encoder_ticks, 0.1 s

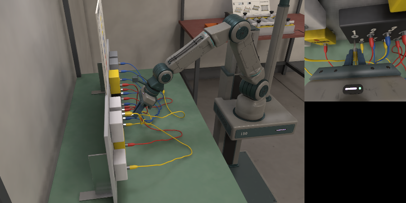R joints 63 25 -16 99 0 24 14, 193 -612 153, 2 -56 -83, -100 -2 -2, 13. Torso joints 414. Base. Camera 1192 -647 821, -85 9 -52, 12 99 -2
2761,2330,1862,3171,2049,2322,2203,13,414,0,0,2048

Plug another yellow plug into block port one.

2766,2331,1865,3172,2050,2319,2199,0,414,0,0,2048
